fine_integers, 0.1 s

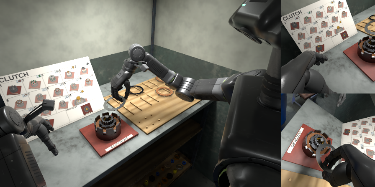R 542 -199 894, -6 -14 -99, 54 83 -15, 9, tips 15 35 124, 23 59 125, 6 58 125, -10 43 56, -22 42 51. L 593 147 901, -17 -30 -94, -87 49 0, 96, tips 15 12 123, 21 -106 124, 4 -106 125, -13 -107 122, -28 -104 102. Base. Camera 132 371 1349, 41 -74 -52, -87 -50 2
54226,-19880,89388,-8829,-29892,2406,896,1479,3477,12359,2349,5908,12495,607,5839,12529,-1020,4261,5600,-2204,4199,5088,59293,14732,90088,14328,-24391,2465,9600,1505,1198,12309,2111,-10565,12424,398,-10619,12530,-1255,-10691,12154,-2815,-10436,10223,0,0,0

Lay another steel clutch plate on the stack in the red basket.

54074,-16090,89379,-6242,-30538,2370,0,1465,4666,11968,2242,5300,12278,581,5150,12183,-1054,4210,5583,-2167,4199,5076,59291,14733,90090,14327,-24389,2467,9600,1503,1196,12310,2112,-10564,12424,398,-10618,12530,-1257,-10691,12154,-2817,-10435,10223,-6,-1,1
